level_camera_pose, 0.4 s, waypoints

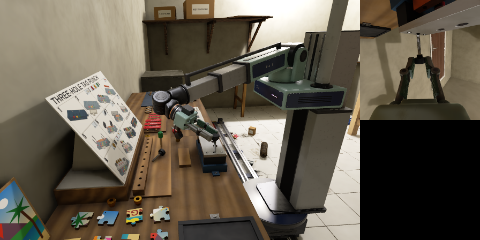R 94 309 629, 76 33 -56, 60 -4 80, 25. Base. Camera 443, -1 37 93, 100 3 0
R523577407576533444560496580025 B500500500

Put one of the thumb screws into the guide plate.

R523578407576532444560497580016
